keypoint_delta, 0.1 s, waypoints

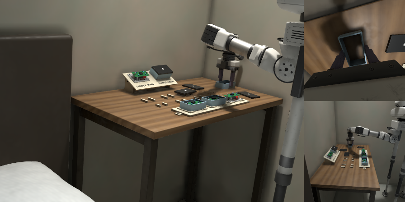R 426 450 2106, 1 100 -1, 71 -2 -71, 57. Base. Camera 480, 2 27 96, 100 -9 0

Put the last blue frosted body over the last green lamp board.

R500460459504500499496500505 B500500500
